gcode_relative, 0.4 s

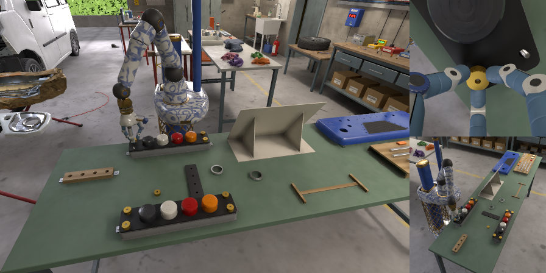R 356 -237 69, 2 4 -100, 53 -85 -3, 19, tips 0 -18 146, 14 10 146, -15 9 147. Base. Camera 1300 -68 700, -81 16 -57, 19 98 1

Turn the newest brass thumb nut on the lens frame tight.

G91 G1 X0.1 Y0.1 Z-0.2 A0.2 B2.4 C-49.8 S3.9
M100 (thumb) -1.0 -0.9 0.7
M100 (index) -1.2 1.6 -1.4
M100 (middle) -1.2 -2.0 -0.8
